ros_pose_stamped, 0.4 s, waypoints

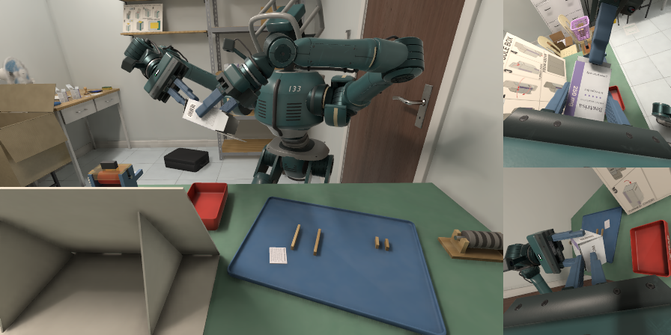R 540 -53 302, 13 85 -51, 41 -51 -75, 13. L 546 6 278, 37 -68 -63, -90 -10 -42, 59. Base. Camera 1014 382 424, -78 -44 -44, -48 88 -3
right_pose: {position: {x: 0.5402, y: -0.0531, z: 0.3021}, orientation: {x: -0.855, y: -0.155, z: -0.159, w: 0.468}}
right_gripper: {position: 0.0132}
left_pose: {position: {x: 0.5457, y: 0.0061, z: 0.2777}, orientation: {x: 0.614, y: -0.662, z: 0.416, w: 0.106}}
left_gripper: {position: 0.0586}
base: {forward: 0.0000, left: 0.0000, turn_left: 0.000}

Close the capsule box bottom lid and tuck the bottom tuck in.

right_pose: {position: {x: 0.5373, y: -0.0478, z: 0.3061}, orientation: {x: -0.846, y: -0.159, z: -0.160, w: 0.484}}
right_gripper: {position: 0.0130}
left_pose: {position: {x: 0.5463, y: 0.0068, z: 0.2778}, orientation: {x: 0.614, y: -0.662, z: 0.416, w: 0.106}}
left_gripper: {position: 0.0531}
base: {forward: 0.0000, left: -0.0001, turn_left: 0.000}
